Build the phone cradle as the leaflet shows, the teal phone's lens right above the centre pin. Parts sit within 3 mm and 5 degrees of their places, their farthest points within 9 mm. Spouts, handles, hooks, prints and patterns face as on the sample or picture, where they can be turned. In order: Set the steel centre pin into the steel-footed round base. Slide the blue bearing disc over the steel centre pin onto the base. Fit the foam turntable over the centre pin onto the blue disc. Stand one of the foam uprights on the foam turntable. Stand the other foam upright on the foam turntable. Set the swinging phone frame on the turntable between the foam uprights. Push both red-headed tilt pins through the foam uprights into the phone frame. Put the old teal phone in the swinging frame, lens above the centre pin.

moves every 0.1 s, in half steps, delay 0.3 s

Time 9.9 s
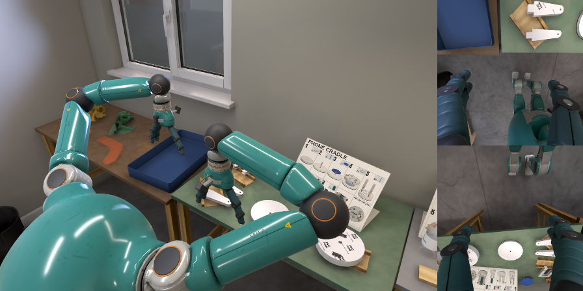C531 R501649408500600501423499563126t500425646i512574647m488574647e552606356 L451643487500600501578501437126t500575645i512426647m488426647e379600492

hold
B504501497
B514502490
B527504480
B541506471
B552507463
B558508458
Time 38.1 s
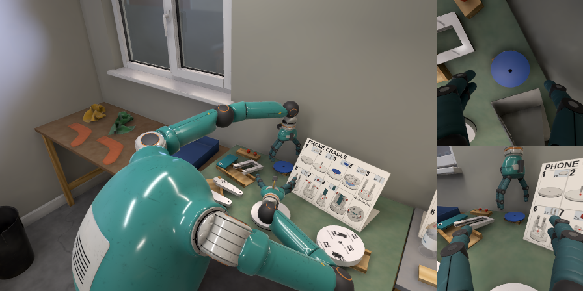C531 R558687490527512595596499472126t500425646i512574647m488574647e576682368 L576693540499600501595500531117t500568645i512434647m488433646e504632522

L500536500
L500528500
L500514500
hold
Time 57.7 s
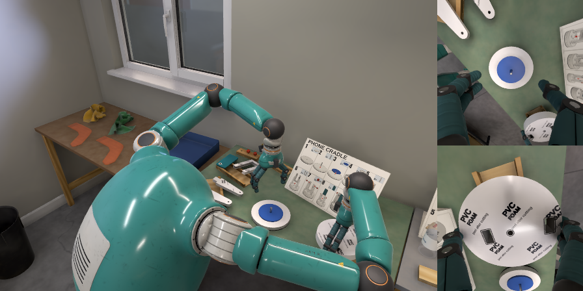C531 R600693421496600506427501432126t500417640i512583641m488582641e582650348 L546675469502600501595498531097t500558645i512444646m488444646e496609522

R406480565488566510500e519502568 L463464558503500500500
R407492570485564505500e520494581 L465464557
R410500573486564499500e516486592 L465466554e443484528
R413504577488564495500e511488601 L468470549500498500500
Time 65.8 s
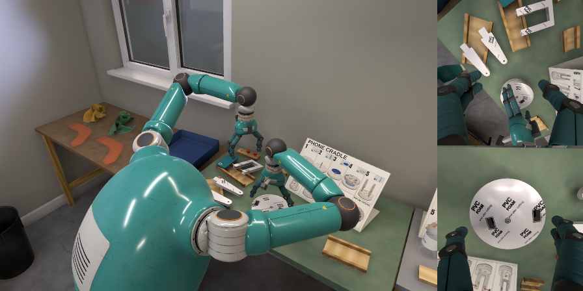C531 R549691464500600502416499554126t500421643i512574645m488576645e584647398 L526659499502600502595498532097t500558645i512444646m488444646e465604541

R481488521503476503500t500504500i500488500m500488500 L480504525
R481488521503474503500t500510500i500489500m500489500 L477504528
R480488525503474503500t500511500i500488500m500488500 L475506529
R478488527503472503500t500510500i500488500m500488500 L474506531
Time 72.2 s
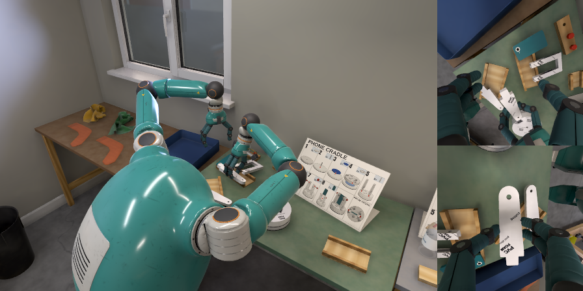C531 R516682498469594485431467435031t500476645i512524646m488526646e558644438 L498665532502600503594498533097t500558645i512444646m488444646e424614547

R548422458445552529500e520474475
R547436457445552531500e531494465
R549450455445554531500
R550464454444554530500
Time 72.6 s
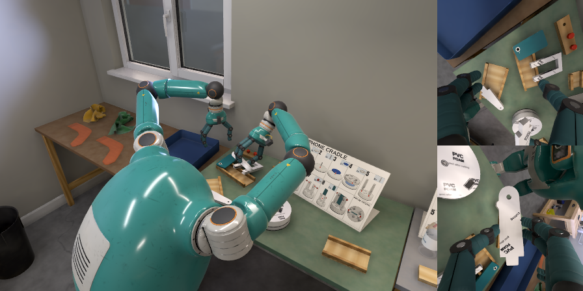C531 R526662489441575469426435484031t500476645i512524646m488526646e561629435 L498665532502600503594498533097t500558645i512444646m488444646e424614547

R549476453444552530500 L500500500
R547488454445554531500
R547500454445554531500
R549514453445554531500
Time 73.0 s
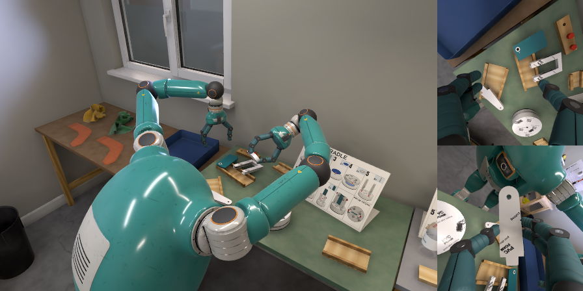C531 R536651480415546473447425540031t500476645i512524646m488526646e570631425 L498665532502600503594498533097t500558645i512444646m488444646e424614547

R546524452445552531500
R545536451445552531500
R545548451444552530500
R543560452447550527500
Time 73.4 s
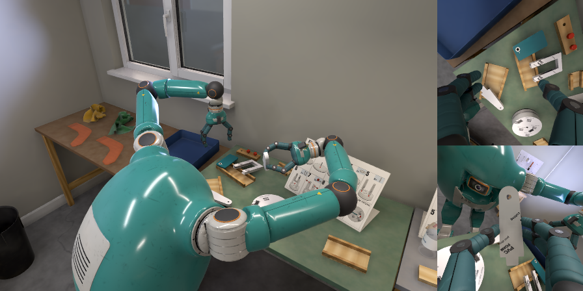C531 R546651470402517497488443581031t500476645i512524646m488526646e582638403 L498665532502600503594498533097t500558645i512444646m488444646e424614547

R539568456451546526500
R529568467464536520500
R519562479478522514500
R508548491490510506500
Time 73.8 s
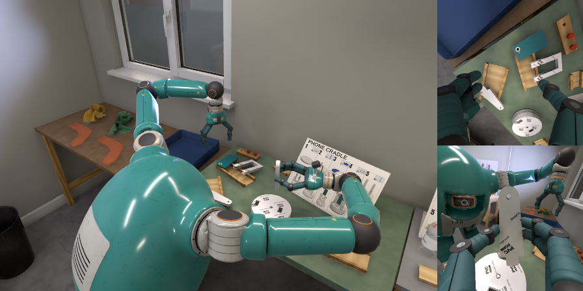C531 R556662461405501531530481593031t500476645i512524646m488526646e587644377 L498665532502600503594498533097t500558645i512444646m488444646e424614547

R502536499
R500520500
hold
R500500500
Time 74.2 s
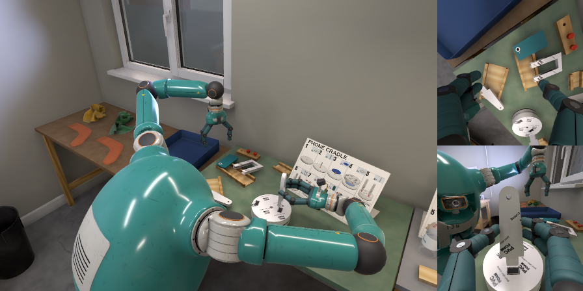C531 R559673457411499545545498589031t500476645i512524646m488526646e586648366 L497665532502600503594498533097t500558645i512444646m488444646e424614547

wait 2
R501506502499500498500
R501514502497500500500
hold
R501504502
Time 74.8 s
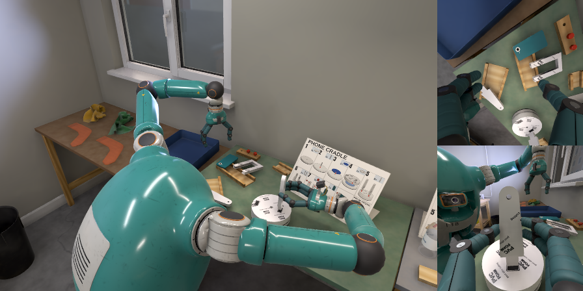C531 R559675457411499545545498589031t500476645i512524646m488526646e586649367 L498665532501600503594498533097t500558645i512444646m488444646e424614547

hold
R500500500
hold
R500502497501502502500
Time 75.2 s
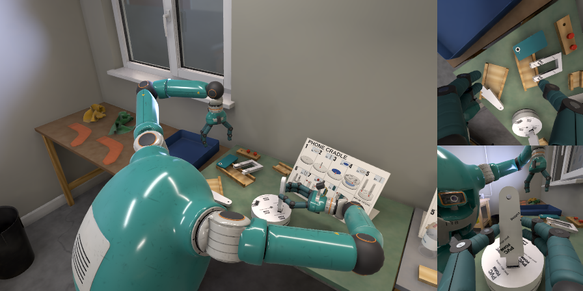C531 R560677458411500545545499589031t500476645i512524646m488526646e586650368 L498665532501600503594498533097t500558645i512444646m488444646e424614547

R500506497
R502508499
R500508500
R498506501
R500508500
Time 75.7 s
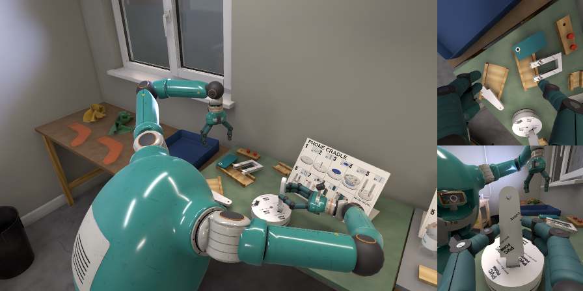C531 R560678457411499546546499589031t500476645i512524646m488526646e586651367 L498665532501600503594498533097t500558645i512444646m488444646e424614547

hold
hold
hold
R500512500
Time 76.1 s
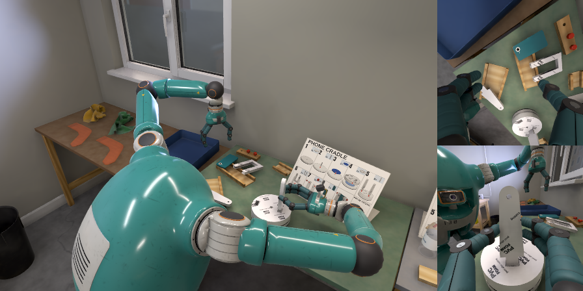C531 R560679458411498546546499589031t500476645i512524646m488526646e586651367 L497665532502600503594498533097t500558645i512444646m488444646e424614547

R500518500
R500526500
R499534498
R500540497
R502542499
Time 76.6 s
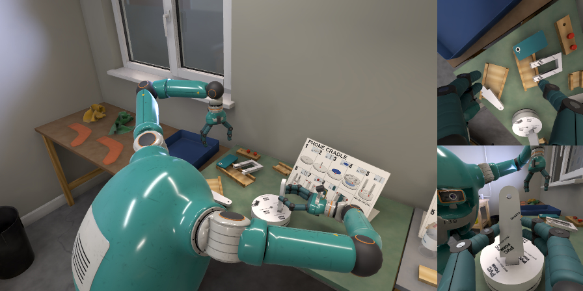C531 R560680458411498545545498589031t500476645i512524646m488526646e586652368 L497665532502600503594498533097t500558645i512444646m488444646e424614547

R502538499
R502532499
R500526497
hold
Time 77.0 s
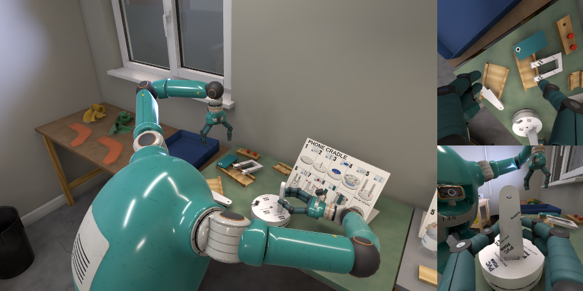C531 R560684458411498545545498589031t500476645i512524646m488526646e586655369 L497665532502600503594498533097t500558645i512444646m488444646e424614547

hold
R500514497t500512497i500490498m500491498
R499502498t500501500i500499500m500499500
R500500500t500498500i500501500m500501500
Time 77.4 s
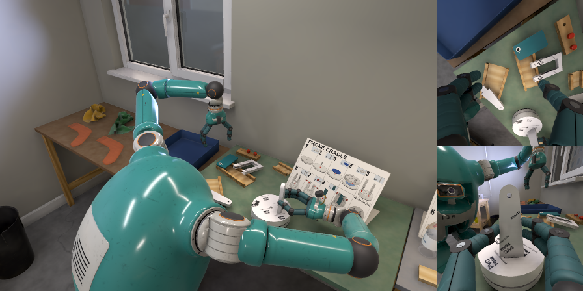C531 R560685458411497545545498589031t500476645i512524646m488526646e586655369 L497665532502600503594498533097t500558645i512444646m488444646e424614547

Rt500497500i500503500m500502500
Rt500497500i500504500m500503500
Rt500492500i500508500m500508500
Rt500492500i500507500
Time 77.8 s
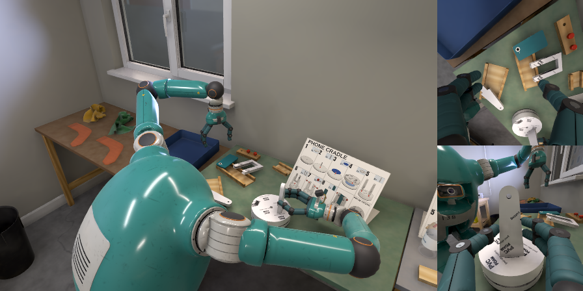C531 R560684458411499546546499589036t500474645i512526647m488528647e586655369 L498665532501600503594498533097t500558645i512444646m488444646e424614547

Rm500504500
Rt500497500i500503500
R513500491t500498500
R537500479e500492497
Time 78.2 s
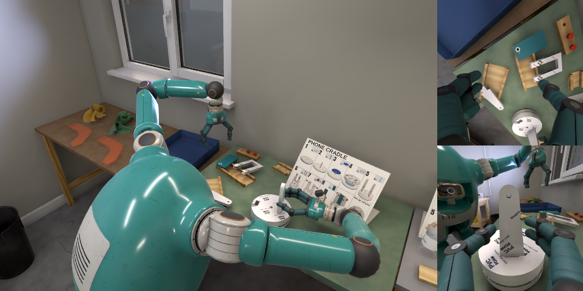C531 R560685458411499546546499589050t500467645i512533647m488534647e586655369 L498665532502600503594498533097t500558645i512444646m488444646e424614547

R554498464499514498500
R559492449496536495500
R553488439495552494500
R543484437493560492500
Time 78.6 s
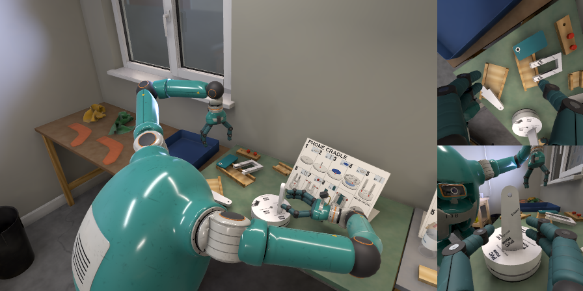C531 R565685455412499547547499588053t500464645i512535647m488534647e586654368 L497665532502600503594498533097t500558645i512444646m488444646e424614547

R532484446493558492500
R524488458495548494500
R516494473497530497500
R506498489499512498500
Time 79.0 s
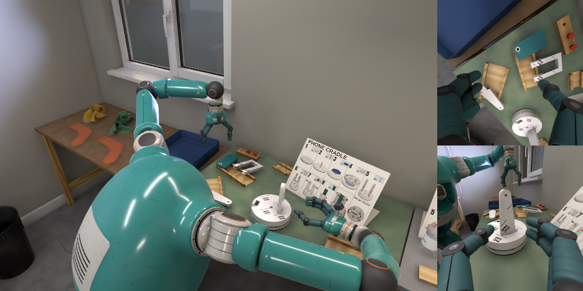C531 R576682443436505577577499564053t500464645i512535647m488534647e582645346 L498665532502600503594498533097t500558645i512444646m488444646e424614547

hold
hold
hold
B495503500
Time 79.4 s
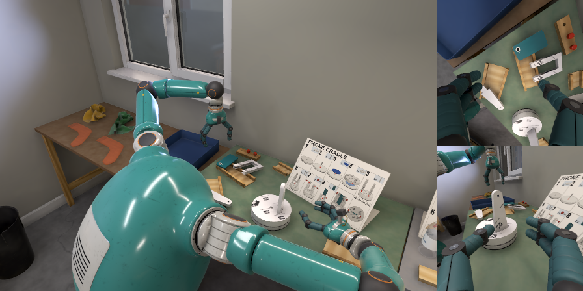C531 R579681439452508587587498549053t500464645i512535647m488534647e575638333 L497665532502600503594498533097t500558645i512444646m488444646e424614547

R500500500 B485510499
B474518498
R492494499500500500500 B466523497
B466524497
R500500500 B473519498
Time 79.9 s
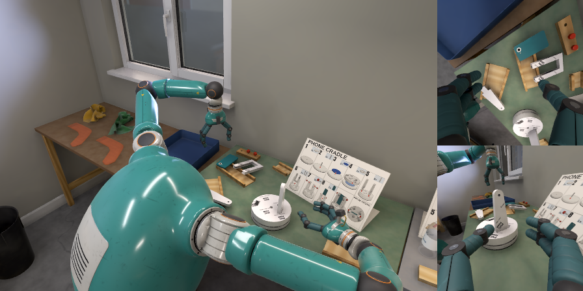C531 R577681438451508587587499549053t500464645i512535647m488534647e572638333 L496666532501600503594498533097t500558645i512444646m488444646e421614547

B486510499
hold
hold
hold
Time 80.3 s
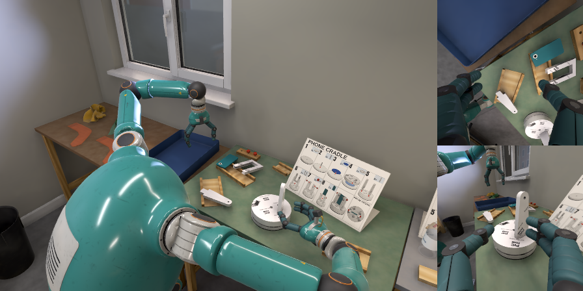C531 R559680438452508587588499548053t500464645i512535647m488534647e555638332 L478665531502600503595497532097t500558645i512444646m488444646e406614548

hold
hold
hold
L514498485500520500500t500496500i500502500m500502500
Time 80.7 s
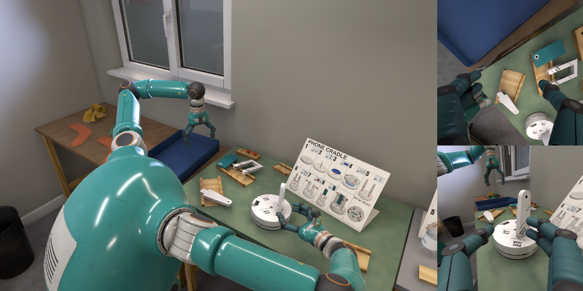C531 R560681438452508587588499548053t500464645i512535647m488534647e554638332 L479665531501600503595498532097t500558645i512444646m488444646e405614548

L529496470499542498500t500486500i500511500m500510500
L542498453499562498500t500486500i500513500m500512500
L547502441497578497500t500491500i500513500m500512500
L548508433497590497500i500511500m500512500e564492500
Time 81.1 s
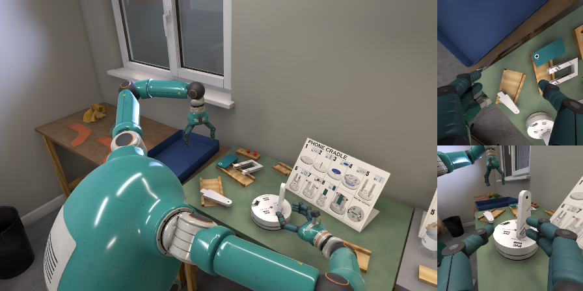C531 R559681438452508587588499548053t500464645i512535647m488534647e554638332 L479665530502600503596498527096t500557645i512444646m488444646e406614548

L545512427500596497500t500498500i500505500m500505500e570492498
L540518426500598497500t500496500i500505500m500505500e571500497
L535526427500598497500t500503500i500501500m500501500e570506495
L527532430502598499500t500493499i500509499m500510499e566506494
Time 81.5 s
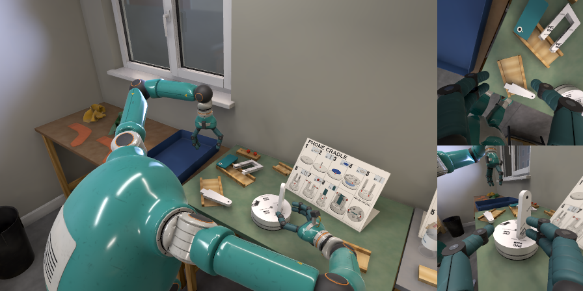C531 R559681438452508587588499548053t500464645i512535647m488534647e554638332 L489666519504600500596496473069t500544645i512459646m488458646e419612549

L519538431502598499500t500496500i500501500m500502500e566510491
L513544436503598500500t500495500e562516492
L510550441503596500500
L502556448503594500500
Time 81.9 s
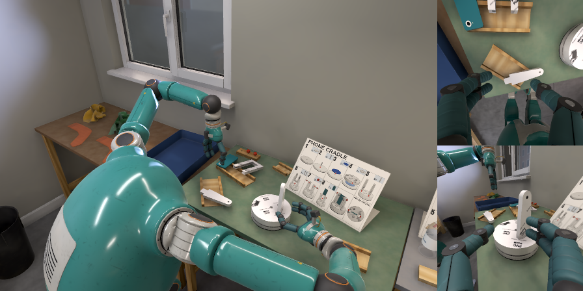C531 R559681438452508587588499548053t500464645i512535647m488534647e554638332 L497671503504600498553496415063t500543645i512463646m488463646e434612548

L498558454503588500500
L497554466503574500500e541524489
L496544477503556500500e529518491
L497524487503532500500
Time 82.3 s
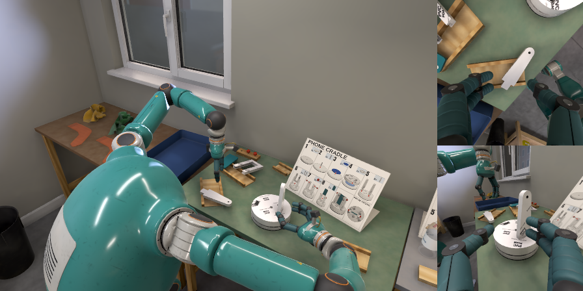C531 R559681438452508587588499548053t500464645i512535647m488534647e554638332 L499681490502600499484499401057t500538645i512464646m488464646e448618545

L499508496
hold
hold
L500520500498500501500
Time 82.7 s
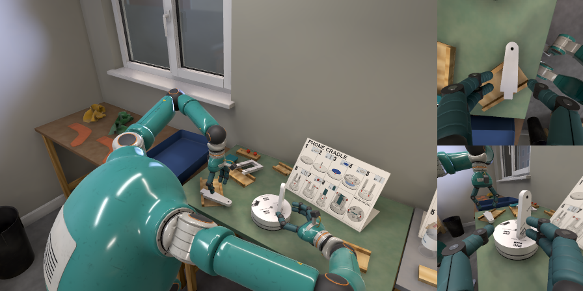C531 R559681438452508587588499548053t500464645i512535647m488534647e554638332 L498691484501600501445501417057t500538645i512463646m488464646e454622544

L498542501
L498554501
L500554500
L500546500
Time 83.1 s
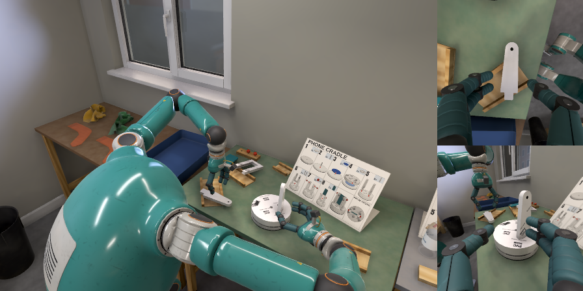C531 R559681438452508587588499548053t500464645i512535647m488534647e554638332 L498692484500600501444501417057t500538645i512463646m488464646e455623544

L498536501
L500520500
hold
hold
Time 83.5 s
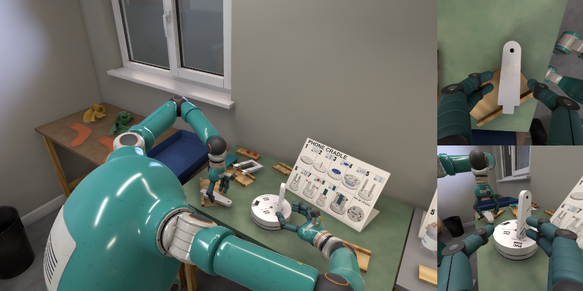C531 R559681438452508587588499548053t500464645i512535647m488534647e554638332 L498703484500600500444500417057t500538645i512463646m488464646e456630544

Lt500496500i500504500m500504500
Lt500488500i500512500m500512500
Lt500488500i500512500
Lt500488500i500512500m500511500
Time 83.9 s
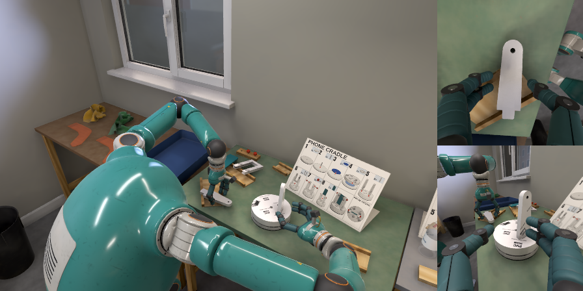C531 R559681438452508587588499548053t500464645i512535647m488534647e554638332 L498705484500600501444501417057t500538645i512463646m488464646e457631544

Lt500501500i500497500m500511500
Lt500499500i500501500m500501501
Lt500491497i500507498m500505499
Lt500481494i500516496m500511497
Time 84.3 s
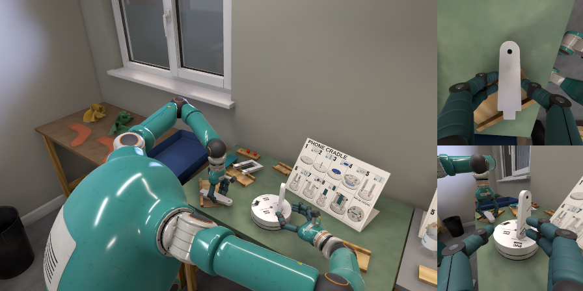C531 R559681438452508587588499548053t500464645i512535647m488534647e554638332 L498705484501600501444501417035t500526646i512474647m488473646e457631544

Lt500477491i500519494m500517494
hold
Lt500479492i500520494m500519495
Lm500519495
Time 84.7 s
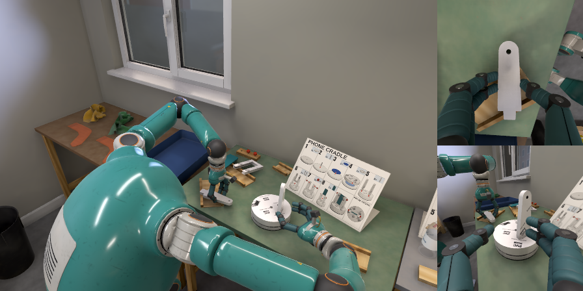C531 R559681438452508587588499548053t500464645i512535647m488534647e554638332 L498705484501600501444501417032t500523645i512474646m488474646e457631544

hold
R500496500 L497498500
R500478500 L497480500
R501454502 L500456500
R501432502e493484495 L501432502e490456498
R500422500502500499500e484464485 L501424502e487450498
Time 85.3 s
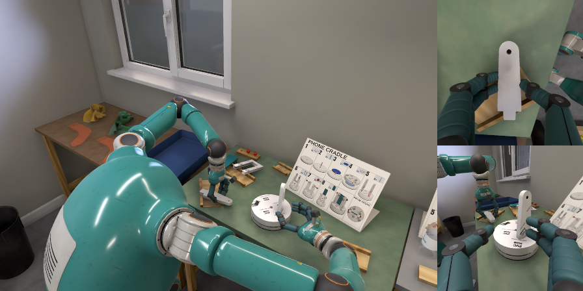C531 R559680438452508587588499548053t500464645i512535647m488534647e554638332 L498705484500600501444501417031t500523645i512475646m488475646e457631544

R500424500 L503426503502498499500
R501438502 L501442504
R500468500 L501468502
R502488499 L500488500
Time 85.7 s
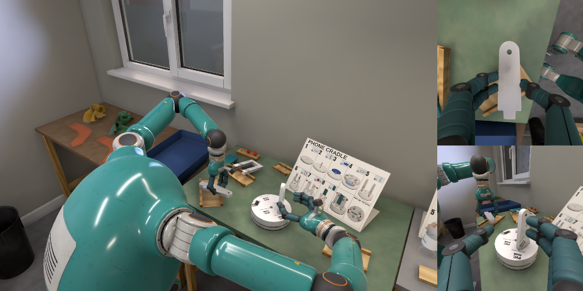C531 R559668438452508587588498548053t500464645i512535647m488534647e552632329 L498693485501600500444501417031t500523645i512476646m488475646e454623544

hold
hold
hold
B500498501
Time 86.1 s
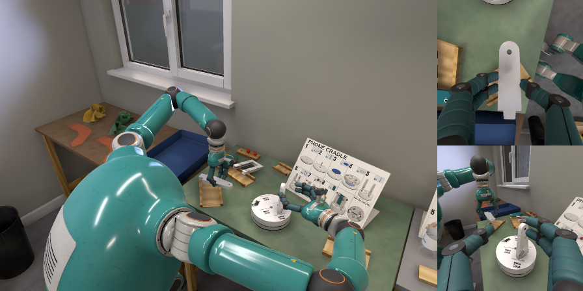C531 R559659438452508587588498548053t500464645i512535647m488534647e550629328 L498685485501600501445501417031t500523645i512476646m488475646e453619544

B500495504
L502500499 B500492507
B499488510
B499485512
B498482515
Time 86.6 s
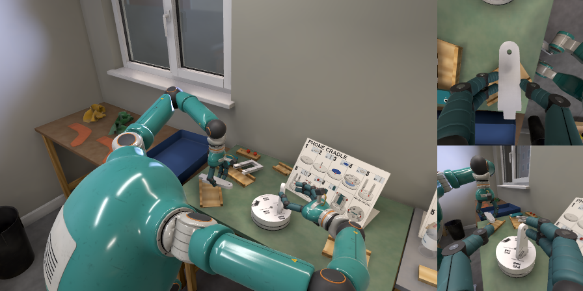C531 R559659438452508587587498549053t500464645i512535647m488534647e551629327 L498685485501600501445501416031t500523645i512476646m488475646e453619543

B498479517
B498476519
B499473521
B499471524
